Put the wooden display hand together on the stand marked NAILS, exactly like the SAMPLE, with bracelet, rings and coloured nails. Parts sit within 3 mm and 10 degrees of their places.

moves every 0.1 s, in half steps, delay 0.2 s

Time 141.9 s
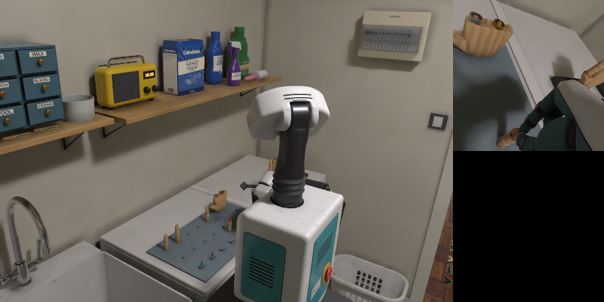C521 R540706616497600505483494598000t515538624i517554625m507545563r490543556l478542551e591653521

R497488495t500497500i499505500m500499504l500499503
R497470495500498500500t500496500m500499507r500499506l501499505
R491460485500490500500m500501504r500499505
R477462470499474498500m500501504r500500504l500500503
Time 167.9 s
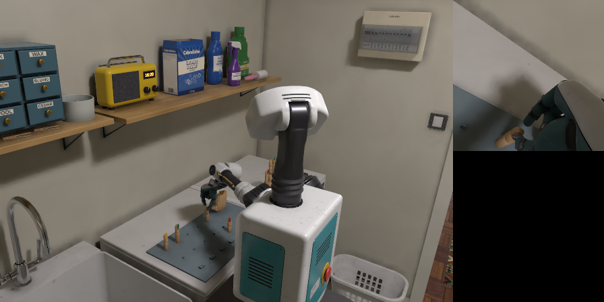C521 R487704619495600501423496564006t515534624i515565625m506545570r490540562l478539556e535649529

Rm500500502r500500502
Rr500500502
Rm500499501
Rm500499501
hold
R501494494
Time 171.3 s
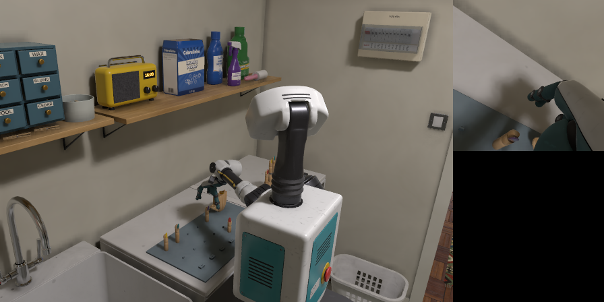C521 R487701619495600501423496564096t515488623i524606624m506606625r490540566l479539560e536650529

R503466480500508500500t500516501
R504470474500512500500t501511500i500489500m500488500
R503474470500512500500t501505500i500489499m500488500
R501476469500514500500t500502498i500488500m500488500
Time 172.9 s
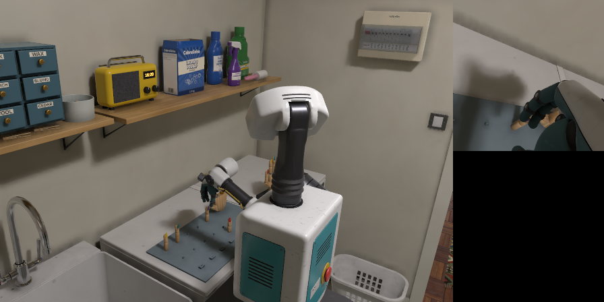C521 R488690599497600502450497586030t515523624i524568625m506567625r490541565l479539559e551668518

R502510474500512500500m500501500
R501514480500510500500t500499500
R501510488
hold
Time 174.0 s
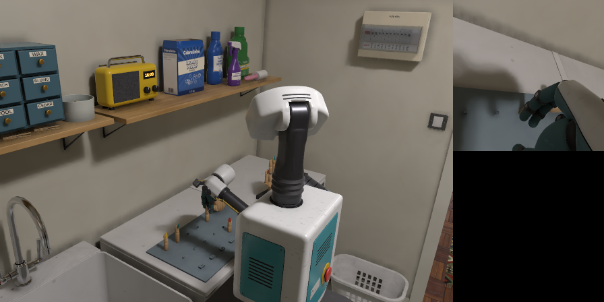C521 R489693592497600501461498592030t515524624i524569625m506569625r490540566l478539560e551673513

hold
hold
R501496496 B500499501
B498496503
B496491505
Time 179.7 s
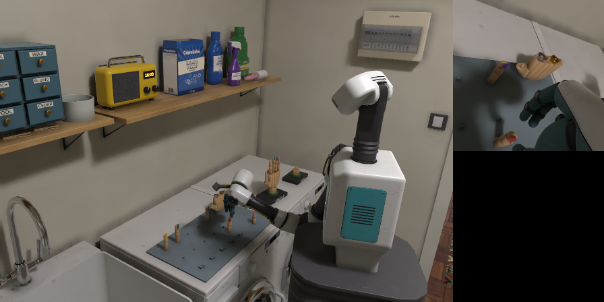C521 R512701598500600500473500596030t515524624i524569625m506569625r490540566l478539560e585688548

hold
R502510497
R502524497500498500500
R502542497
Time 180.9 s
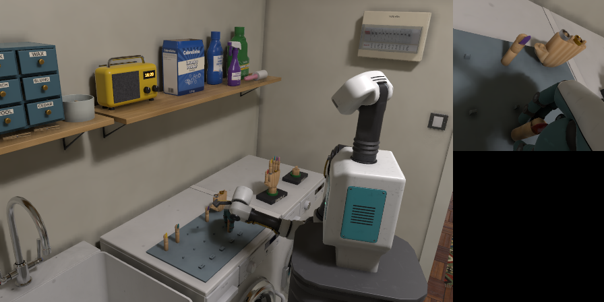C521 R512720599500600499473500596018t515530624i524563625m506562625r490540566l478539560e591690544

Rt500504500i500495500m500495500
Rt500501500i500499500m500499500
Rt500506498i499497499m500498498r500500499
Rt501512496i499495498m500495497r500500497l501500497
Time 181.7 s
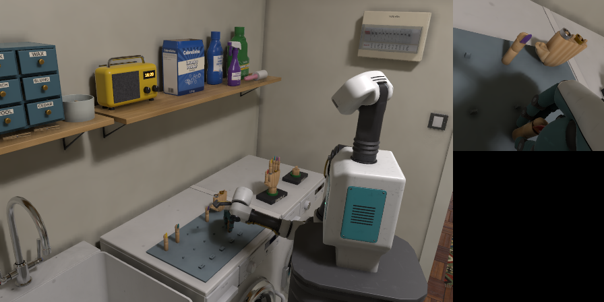C521 R512720599500600500473500596009t515534624i524559625m507558625r490540563l479539557e591690544

R496462502500496500500r500500497l500500498
R491440513501488498500r500500497l500500498
R484432528501478498500
R476438542500468500500
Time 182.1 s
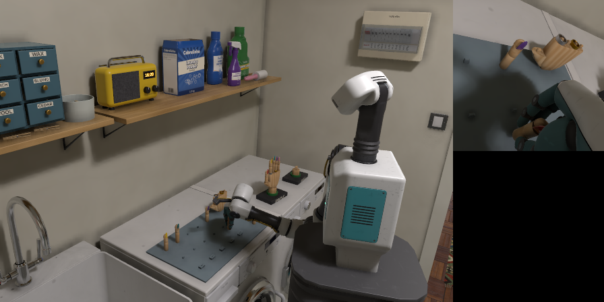C521 R511715599500600500471500596009t515534624i524559625m506558625r490540560l479539554e591690545

R470450552500462500500r500501498l500501498
R466458557500458500500
R465468559500456500500
R465474559502456501500r499501499l500501499
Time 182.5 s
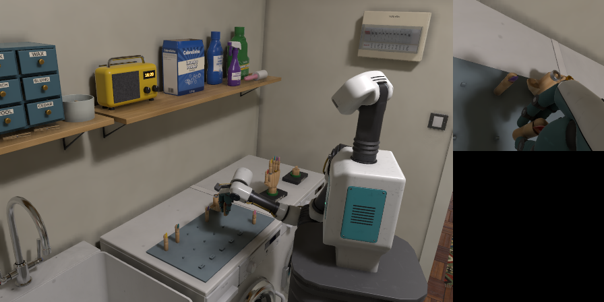C521 R506703609501600500449500586009t515534624i524559625m506558625r490541557l479540552e589685558

R465480559501456503500
R465486559499456502500
R465496559500456500500r500502500
R466508557502456501500
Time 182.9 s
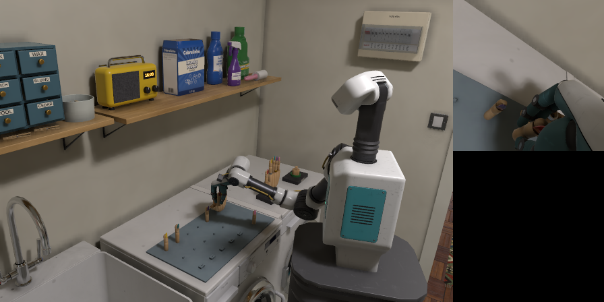C521 R499699622501600500424501565009t515534624i524559625m506558625r490542556l478541551e587676573

R473518547501464503500
R484526528501480503500
R493524510502490501500
R500514500
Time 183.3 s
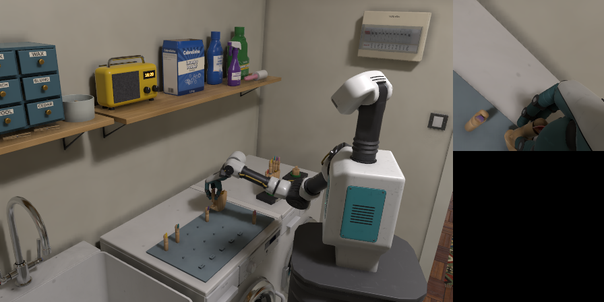C521 R492702633501600500409501542009t515534624i524559625m506558625r490543556l478542551e581668580

hold
R502500497
hold
hold
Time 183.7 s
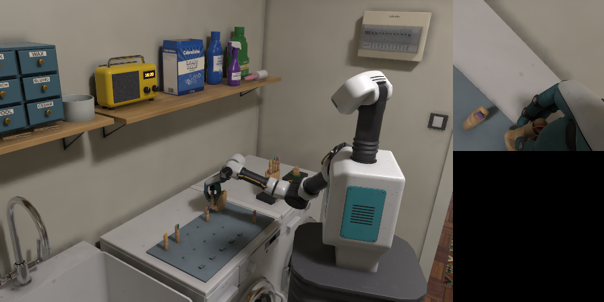C521 R492705634501600501408500539009t515534624i524559625m506558625r490543556l478542551e579668580

hold
R501502498498498499500
R501506498
R501508498498498499500
R501510498
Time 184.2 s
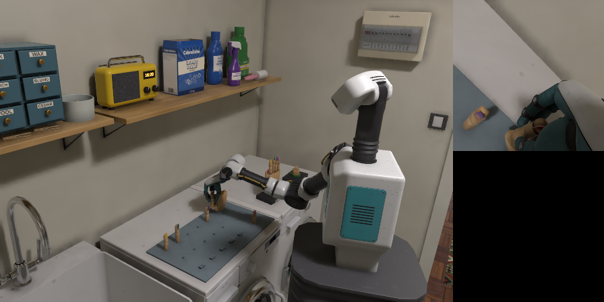C521 R492706634501600500408501539009t515534624i524559625m506558625r490543556l478542551e579668580

R501510498
R502508497
R502504497
hold
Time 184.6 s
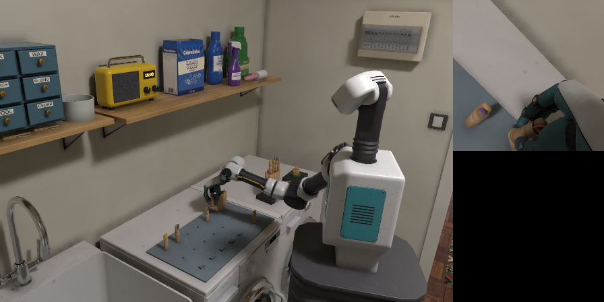C521 R492708634501600499408502538009t515534624i524559625m506558625r490543556l478542551e578668579

hold
R501496498t500510497i499494498m500495498
Rt500503499i500498499m500498499
Rt500499500i500501500m500501500
Rt500497500i500503500m500503500
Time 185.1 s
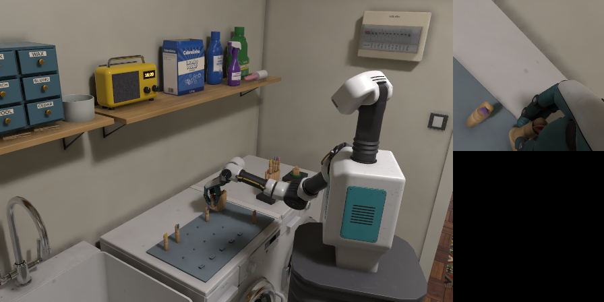C521 R491709634501600499408502538009t515534624i524559625m506558625r490543556l478542551e578668579

R502496497t500495500i500505500m500505500
Rt500493500i500508500m500509500r500498503l500499503
Rt500496500i500506500r500499503
Ri500503500m501504500r500498506l501498506
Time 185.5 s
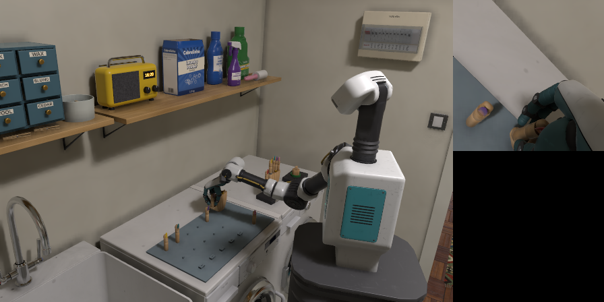C521 R492709634501600499408502538018t515529624i524563625m506562625r490543556l478541551e578668579

Rr500499504l500499503
R502494497r500500504l500500502
Rr500500502l500500502
Rr500500502
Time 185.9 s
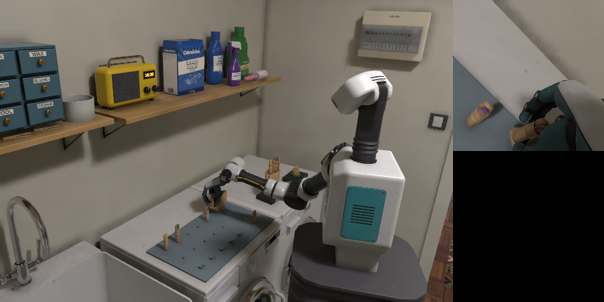C521 R492709634501600499408502538026t515526624i524568625m507568625r490541562l478539556e578668579

hold
Rr500500501l501500502
Rr500499501
R501484498
R501464498r500499501
R499434497t500498500i500501500m500501500
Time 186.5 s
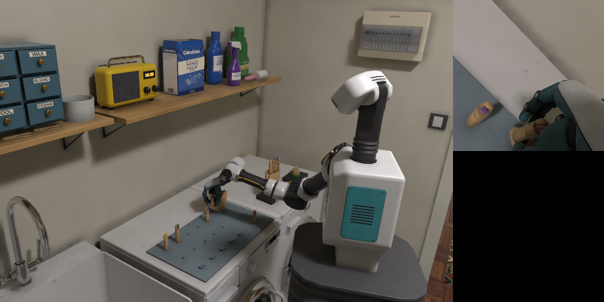C521 R492709634501600499408502538026t515526624i524568625m507568625r490541565l479539559e578668579

R501406496
R490404479
R471426447
R453454420
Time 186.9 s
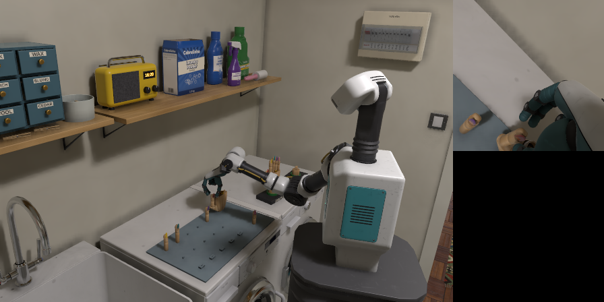C521 R491694633501600500408501538029t515525624i524568625m507568625r490540566l479539560e579665582

R443474406500500500500
R439484401
R440492399
R444496401
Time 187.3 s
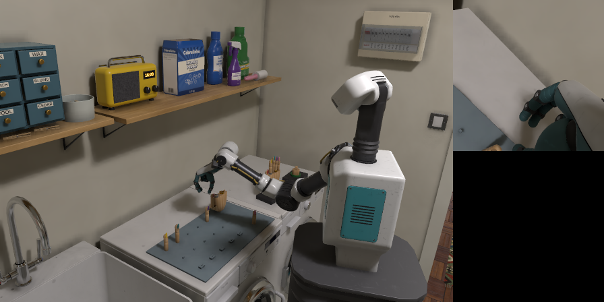C521 R481686617501600499408501538029t515524624i524568625m507569625r490540566l479539560e570667575

R444500401502500501500
R443504403
R439506401
R441510402
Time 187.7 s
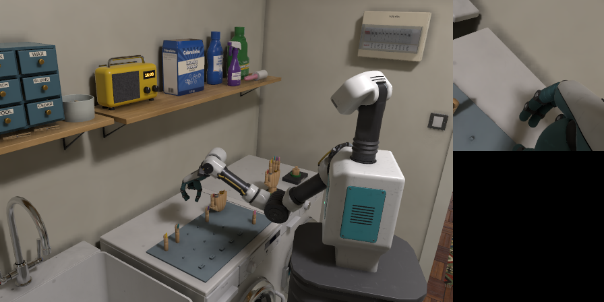C521 R469686597501600500408501538029t515524624i524568625m507569625r490540566l479539560e557671558

R444514401
R446522405
R446528408
R457534425
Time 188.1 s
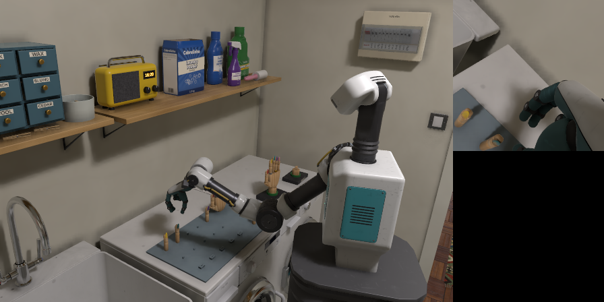C521 R456689577501600500408501538029t515524624i524568625m507569625r490540566l479539560e547670540

R473536450
R489528478501500503500
R498516492
hold
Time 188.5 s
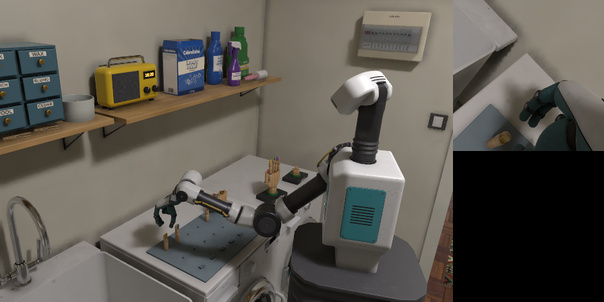C521 R448697563501600500408501538029t515524624i524568625m507569625r490540566l479539560e543667529

hold
hold
hold
R502510497500504500500
R505524496500506500500
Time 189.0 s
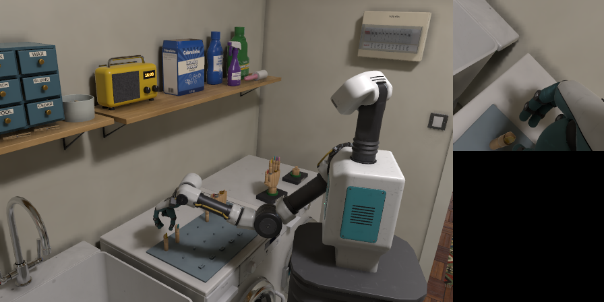C521 R448698563500600500408500538029t515524624i524568625m507569625r490540566l479539560e544668528

R505542496
R502554497500502500500
R501558498
R501552498t500505500i500495500m500495500
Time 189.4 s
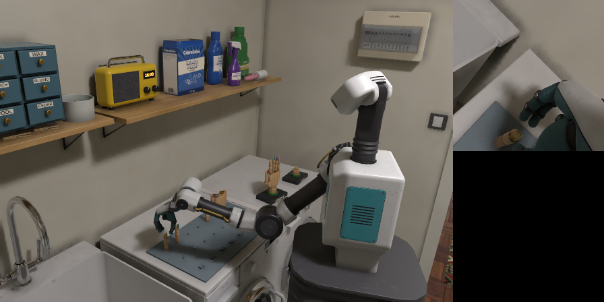C521 R448704563500600500409500541029t515524624i524568625m507569625r490540566l479539560e545669528

R501540498
R502526497i500495500m500495500
R502512497t500504500i500495500m500495500
Ri500495500m500495500
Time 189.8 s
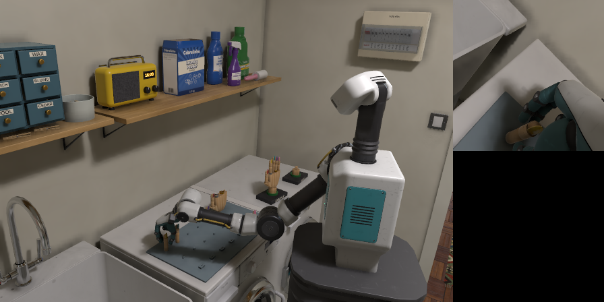C521 R448715563500600500409501541022t515528624i524565625m507565625r490540566l479539560e546670528

Rt500504500i500495500m500495500
Rt500504500i500495500m500495500
Rt500501500i499499500m500499500
Rt501507498i499497499m499497498r500501499l500500499
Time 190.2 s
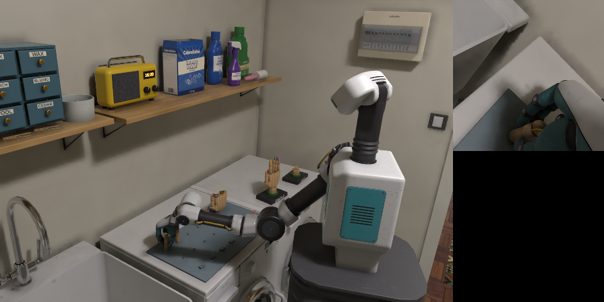C521 R448717563500600500409500541013t515531624i524559626m507559625r490540566l479539560e546671528

Rt501513496i499495498m499495497r500500497l500500497
Rt501514495i499494497m499494497
Rt501514495i498492497m500493497r500500497l501500497
R501490498t501513496r500500497
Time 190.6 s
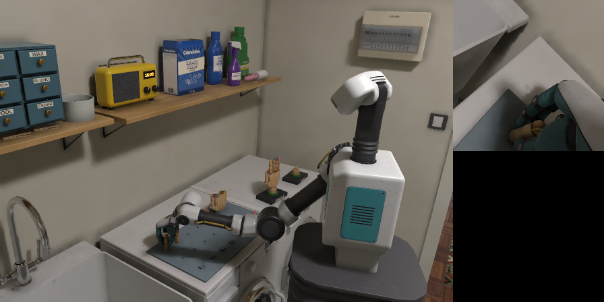C521 R448717563500600500409500541010t515533624i524558626m506558625r490540565l479539558e546671528

R501482498r500500497l501501498
R502462497r500500497l500500498
R502440497
R505420503r500501497l500500498
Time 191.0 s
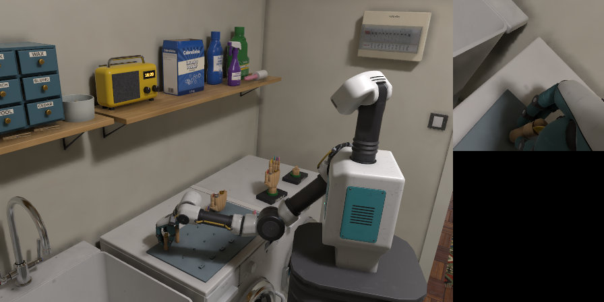C521 R448716563500600500409500541009t515534624i523558625m506558625r490540561l479540555e546671528

R512408515
R526412537
R539426560r499501499l500501499
R549444577
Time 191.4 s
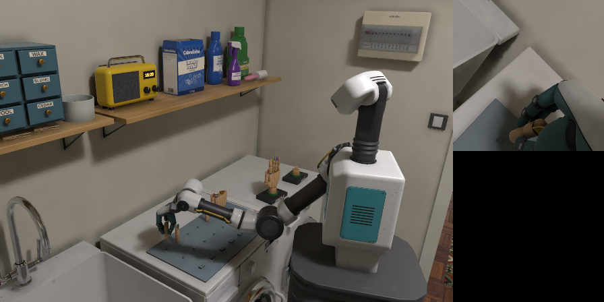C521 R449701564500600500409500541009t515534624i523558625m506558625r491541558l479540553e545669528

R553456582
R555462583500498500500t500513496r500501499l500501499
R556468584
R557472587
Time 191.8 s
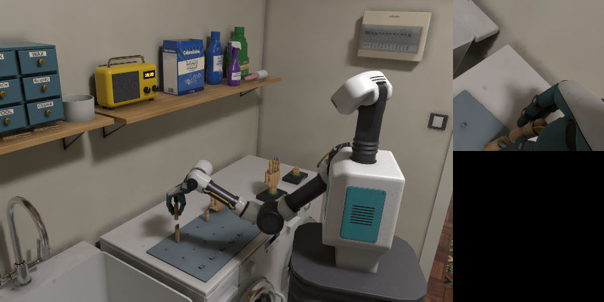C521 R458689579500600500409500541009t515534624i523558625m506558625r490541557l478541552e548671540

R555476586
R557478587501500498500
R559482588
R559484588
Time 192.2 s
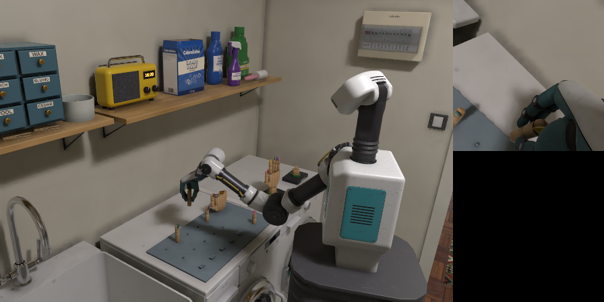C521 R470684598500600500408500540009t515534624i523558625m506558625r490542556l478542551e556671557

R559488588500498500500
R557492590
R557498587
R556510584
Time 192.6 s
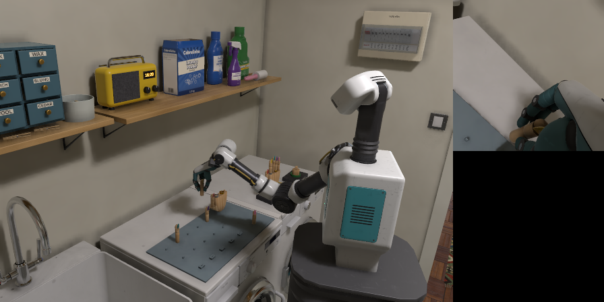C521 R482681617501600500408500540009t515534624i523558625m506558625r490542556l478542551e568667574

R551528578
R538538555
R519540525
R505530503
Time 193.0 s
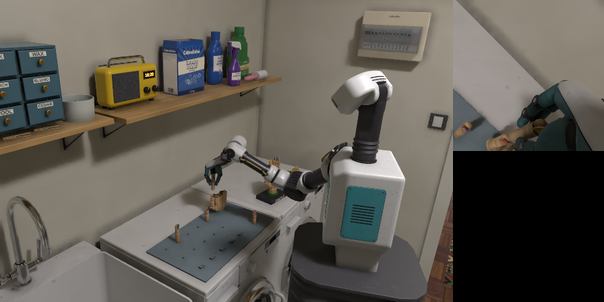C521 R493684635501600500408500539009t515534624i523558625m506558625r490542556l478542551e580661586

R501518496
hold
R501498498
hold
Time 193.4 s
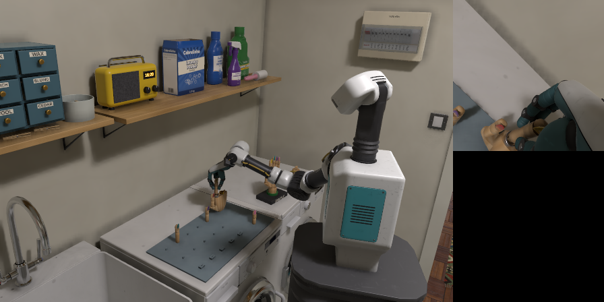C521 R496692639501600500408500539009t515534624i523558625m506558625r490542556l478542551e583662587

hold
hold
R501498498501502498500
R500502500
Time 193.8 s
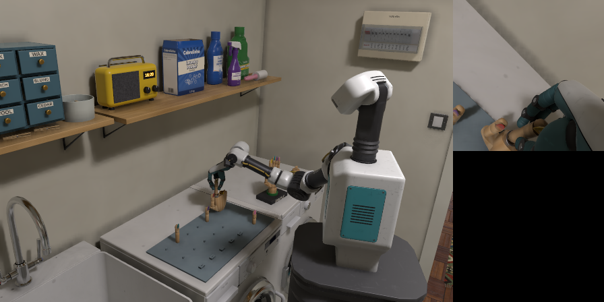C521 R496692639500600500408500539009t515534624i523558625m506558625r490542556l478542551e583662587

R500504500501502498500
R501502498
R502504497
R502508497
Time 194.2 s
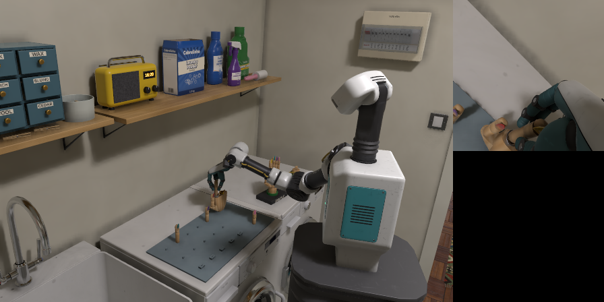C521 R495693640502600501409501541009t515534624i523558625m506558625r490542556l478542551e582662586

R502510497
R501510498
hold
hold
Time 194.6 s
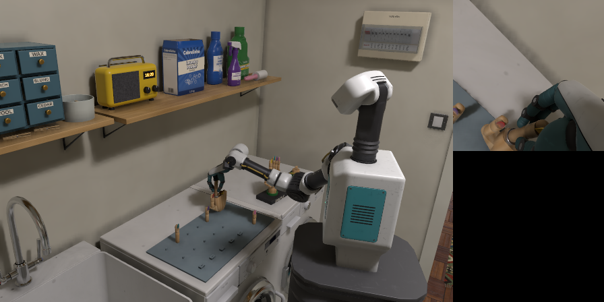C521 R495695639501600501409501541009t515534624i523558625m506558625r490542556l478542551e582663585

hold
hold
hold
hold
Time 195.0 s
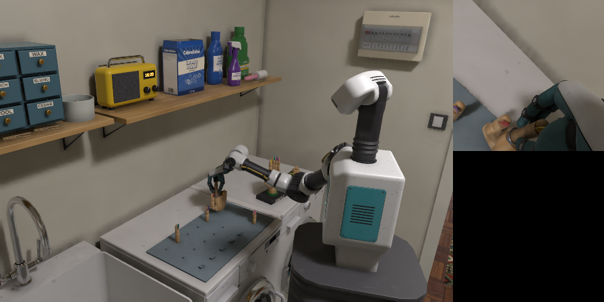C521 R495696640502600501409501541009t514534624i523558625m506558625r490542556l478542551e581663585

Rt501506499i500496499m500496499
R502494497t500501500i500499500m500499500
Rt500498500i500502500m500502500
Rt500496500i500504500m500504500
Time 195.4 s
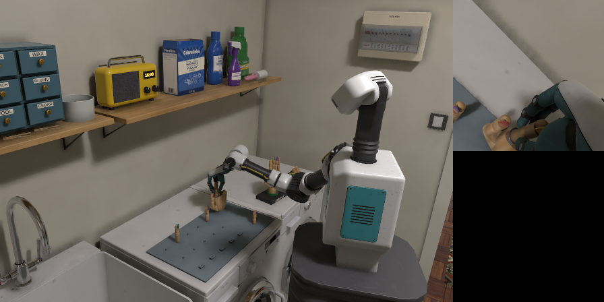C521 R495696640502600501409501541010t514533624i524558625m506558625r490542556l478542551e581663585

Rt500493500i500509500m500509500r500499502l500499501
Rt501494500m500508500r500497503l500499503
Rt501498500m500505500r500499506l500499503
Ri500501500m500501500r500500504l501499505
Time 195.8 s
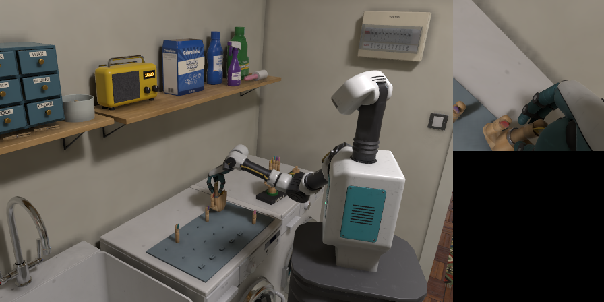C521 R496696640502600501409501541023t514527624i524565626m506565625r490541557l478541552e582663585

R501484498r500500503l500500503
R501466498r500500502l500500503
R499438497r500500502
R501412496r500500502
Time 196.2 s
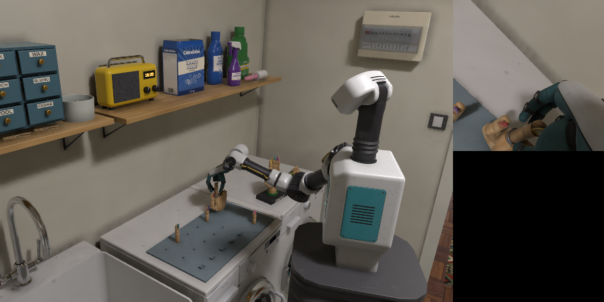C521 R495694640502600501409501541026t515527624i524567626m506567625r490540562l478540557e582663585

R492408480500502500500t500498500i500501500m500502500r500500502l501500501
R475426452500506500500r500500502
R458458426500512500500m500501500
R449480412500514500500l500499501
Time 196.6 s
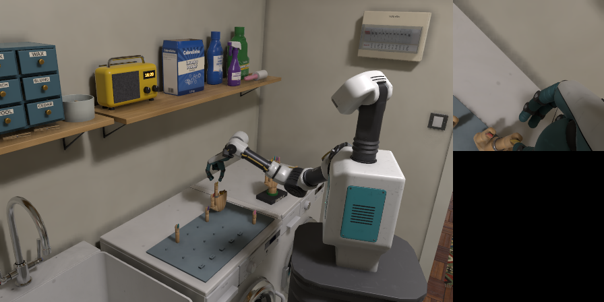C521 R494678637501600501409501542028t515526624i524568626m506568625r490540565l478540558e580659588

R445494407500516500500
R445502407500516500500
R448508409500516500500
R448512409499514502500
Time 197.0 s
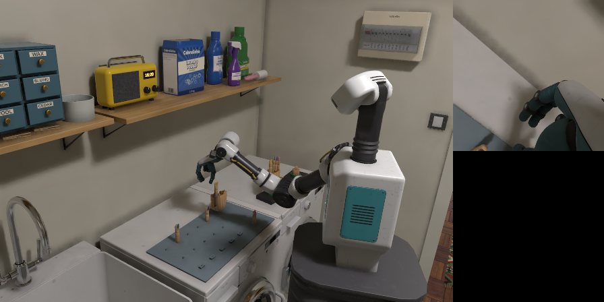C521 R483675619501600501414501551029t515525624i524568626m506569625r490540566l478539559e567665576

R448516409500514500500
R448518409500514500500
R448524409500516500500
R450532413500514500500
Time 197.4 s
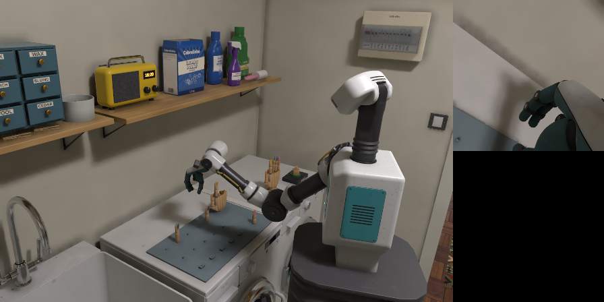C521 R472678601501600500420501560029t515525624i524568626m506569625r490540566l478539559e554669558

R452542417502514501500
R457550425501512503500
R468554440499510502500
R483548464
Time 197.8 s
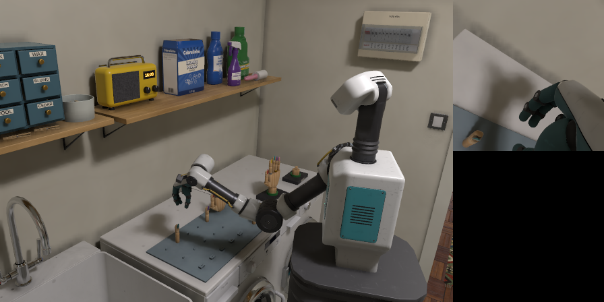C521 R461686583501600500427500568029t515525624i524568626m506569625r490540566l478539559e547669539

R494534484
R501516496
hold
R501498498
